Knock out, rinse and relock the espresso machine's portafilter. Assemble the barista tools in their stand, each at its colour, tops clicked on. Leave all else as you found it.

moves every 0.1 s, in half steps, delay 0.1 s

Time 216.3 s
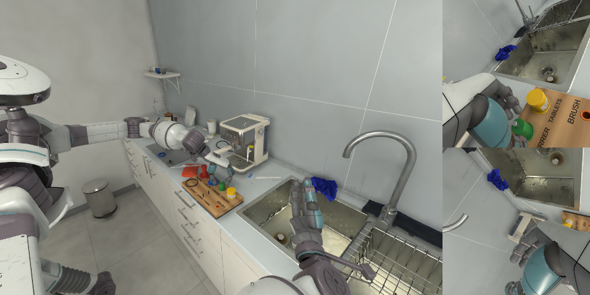C527 R556597362510429570504571571036t521530653i534586655m509586655e455580249 L493656455500600500400500493042t521474653i534411654m509411655e372603519

L500468500
L500492500
hold
hold
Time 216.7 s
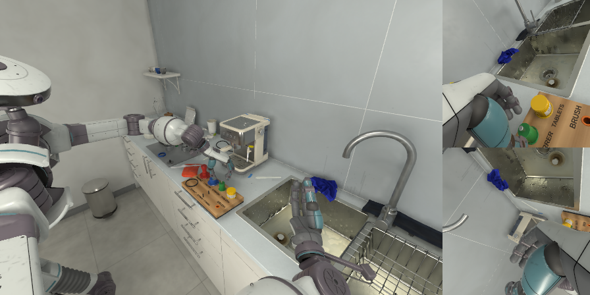C527 R556597362510429570504571571036t521530653i534586655m509586655e455581249 L493650455500600501400500493042t521474653i534411654m509411655e373599520

hold
hold
hold
L484464516500492500500t501501500i500499500m500499500
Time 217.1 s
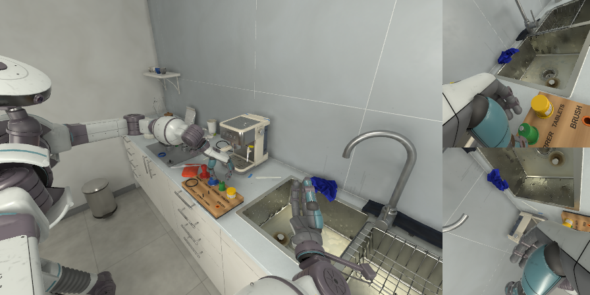C527 R556597362510429570504571571036t521530653i534586655m509586655e455581249 L493650455500600501400500493042t521474653i534411654m509411655e373599520

L464428536500480500500t501504500i500495500m500495500
L444400559500468500500t500508500i500492500m500492500e457446534
L429402569500462500500t500510500i500490500m500490500e447442537
L421408580502456501500t500511500i500489500m500489500e438446538
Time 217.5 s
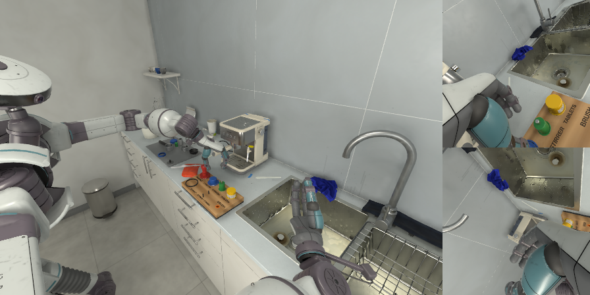C527 R556597362510429570504571571036t521530653i534586655m509586655e455581249 L485636463500600500403500477053t521479654i534405654m509405655e368593524

L417428587501452503500t500511500i500489500m500489500e432458538
L410460594499448502500e424474535
L404490600499446502500e419490533
L398516604501444503500e414502529
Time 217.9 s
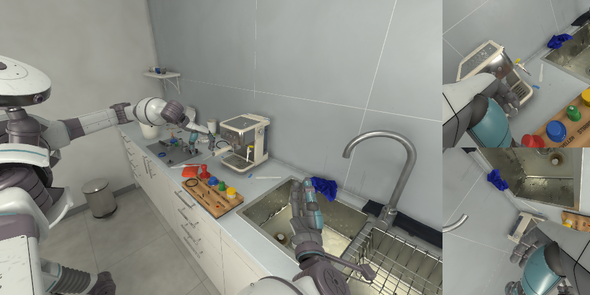C527 R556597362510429570504571571036t521530653i534586655m509586655e455581249 L468624481501600500416500446077t521491654i534393654m509393655e353585532

L398532604501442503500e415512525
L401540603501442503500e414516521
L401550603501442503500e416520517
L401550603501444503500e417518513
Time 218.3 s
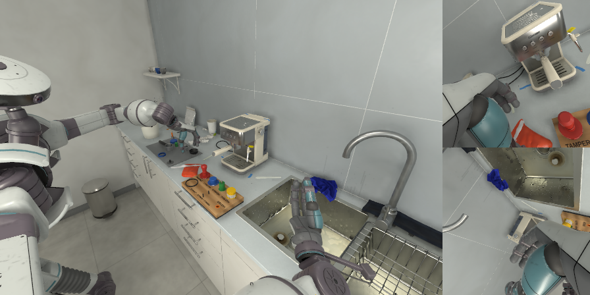C527 R556597362510430570504571570036t521530653i534586655m509586655e455581249 L448630502500600500444500417078t521491654i534393654m509392655e335587537

L401554603499444502500e418520510
L401552603499444502500e420518506
L401552603501444503500e423516503
L401552603501444503500e426516500
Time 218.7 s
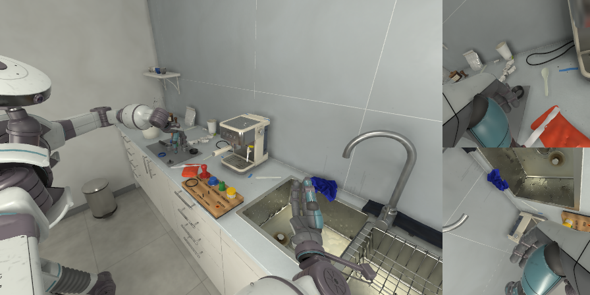C527 R556597362510429570504571571036t521530653i534586655m509586655e455581249 L428640523500600499480499402078t521491654i534393654m509392655e318591540

L401554601501442503500e430516499
L401552603502442501500e431514497
L399554602501444503500e436512495
L401552603501444503500e439510493
